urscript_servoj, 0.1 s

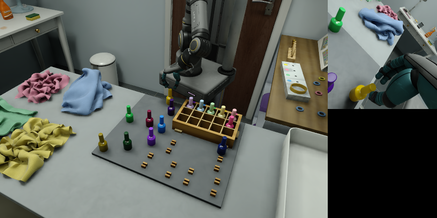R joints -46 -6 -4 137 -35 71 135, 299 81 890, 0 1 -100, 28 -96 -1, 24, tips 12 21 104, 20 58 106, 5 57 105. Torso joints 472. Base. Camera 948 589 1439, -59 -50 -64, -65 76 1
servoj([-0.8100, -0.0969, -0.0776, 2.3852, -0.6153, 1.2325, 2.3496])
rq_move(178)
set_thumb([0.012, 0.021, 0.104])
set_index([0.020, 0.058, 0.106])
set_middle([0.005, 0.057, 0.105])
set_torso([0.472])
set_base([0.000, 0.000, 0.0000])

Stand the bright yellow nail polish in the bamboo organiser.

servoj([-0.8050, -0.0895, -0.0821, 2.3846, -0.6179, 1.2340, 2.3481])
set_base([0.000, 0.000, -0.0005])
